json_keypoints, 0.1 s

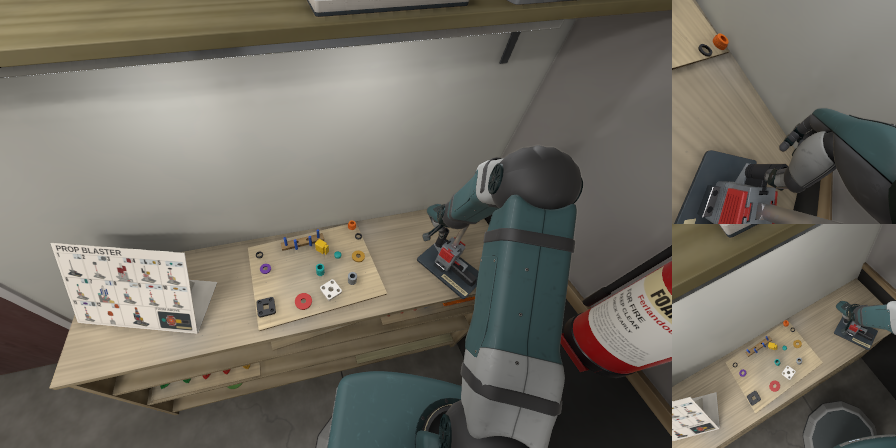R 658 -33 162, 7 -32 -95, 93 37 -5, 20, tips 15 22 124, 15 71 125, 7 43 74. Base. Head 11 51. Camera 15 187 927, 61 12 -78, 19 -98 0
{"arm": {"points": [649.0, 4.5, 275.6, 639.3, -40.9, 163.1, 676.4, -26.1, 161.1], "thumb": [15.1, 22.2, 124.4], "index": [15.1, 71.4, 125.2], "middle": [6.6, 43.0, 73.7]}, "base": [0.0, 0.0, 0.000], "head": [0.189, 0.895]}

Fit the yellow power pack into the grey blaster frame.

{"arm": {"points": [647.6, 11.3, 276.5, 638.0, -34.1, 164.0, 675.2, -18.9, 161.9], "thumb": [15.3, 22.3, 124.4], "index": [15.0, 71.9, 125.4], "middle": [6.5, 43.1, 73.9]}}
